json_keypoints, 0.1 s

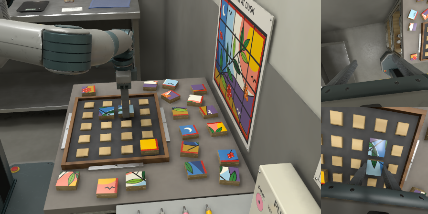R 541 -175 30, 0 -1 -100, -1 100 -1, 53. L 527 342 311, 0 0 -100, 0 -100 0, 128. Base. Camera 569 -1169 673, 8 84 -54, 100 -10 0
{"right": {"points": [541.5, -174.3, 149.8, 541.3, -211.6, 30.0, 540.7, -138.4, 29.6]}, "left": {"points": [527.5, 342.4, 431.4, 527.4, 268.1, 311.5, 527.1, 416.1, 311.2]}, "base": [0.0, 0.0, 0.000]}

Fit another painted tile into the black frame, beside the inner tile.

{"right": {"points": [541.4, -174.2, 145.6, 541.3, -218.4, 25.8, 540.6, -131.1, 25.4]}, "left": {"points": [527.4, 342.4, 431.3, 527.2, 268.2, 311.5, 527.0, 416.2, 311.2]}}
